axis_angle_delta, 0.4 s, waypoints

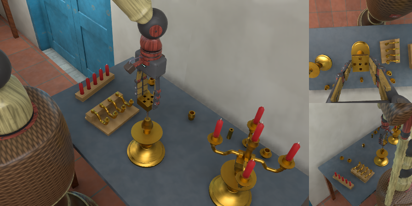R 432 -204 1039, -1 0 -100, -7 100 0, 53. Base. Camera -22 -741 1700, 48 53 -70, 77 -64 4

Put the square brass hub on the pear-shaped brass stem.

position: 0.1 0.0 -5.7; gripper: 4.4
